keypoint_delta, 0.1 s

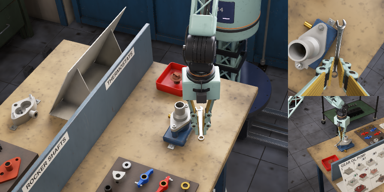R 90 1237 1139, -1 100 -2, 100 1 -4, 12. Camera 1296, -6 68 73, 100 9 0

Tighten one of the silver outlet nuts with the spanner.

R513488537515500497489500513
